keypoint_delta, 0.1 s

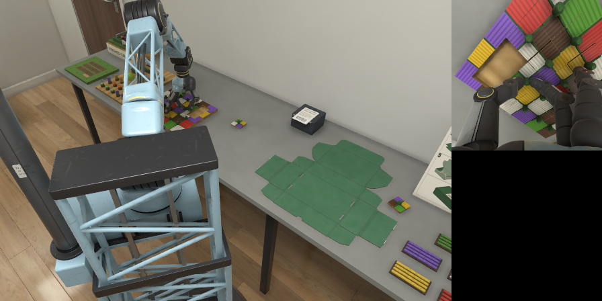R -222 960 1428, 0 100 -1, -100 0 -4, 9, tips 0 -17 175, 30 98 175, 0 16 177, -30 100 175. Base. Camera 999, -2 66 75, 100 2 0

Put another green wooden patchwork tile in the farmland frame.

R499500501491501499509501500t500502499i500500500m500497499r500500500 B500500500
